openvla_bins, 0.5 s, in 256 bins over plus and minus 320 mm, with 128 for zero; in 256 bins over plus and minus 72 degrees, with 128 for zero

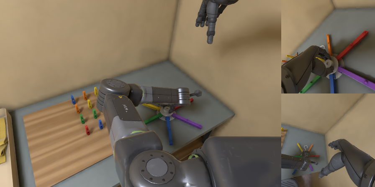R 198 -195 553, -3 72 69, -2 -69 72, 96, tips 15 -12 123, 21 106 124, 4 106 125, -13 107 122, -28 104 102. L 142 82 943, -2 72 70, 34 66 -67, 23, tips 18 -27 124, 23 -64 124, 6 -66 124, -10 -41 58, -21 -40 53. Base. Camera 741, 4 -72 -69

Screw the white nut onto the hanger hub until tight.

128 128 128 128 128 128 255 128 128 128 128 128 128 128 128 128 128 128 128 128 128 128 127 129 128 125 186 184 21 128 127 128 128 128 128 128 128 128 128 128 128 128 128 128 128 128 128
